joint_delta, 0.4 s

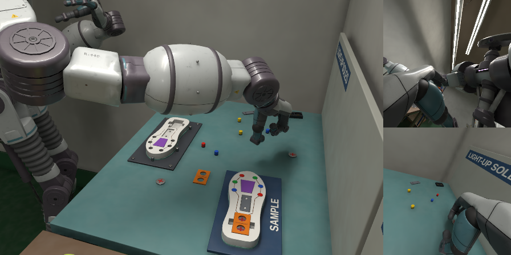R joints 47 54 -45 73 85 -48 -26, 748 -447 63, 0 10 -100, 89 46 5, 19, tips 24 31 133, 25 86 135, 8 54 93. L joints -8 13 -6 133 127 -93 0, 163 39 345, -87 -49 0, -40 72 -57, 119, tips 21 13 152, 30 -130 154, 6 -130 154. Torso joints 569. Base. Camera 395 -1182 525, 16 86 -48, 99 -17 1

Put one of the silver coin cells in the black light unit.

R566413488337454513518501t500499500i500500499m500500500 L499500500501500500500500 B500500500
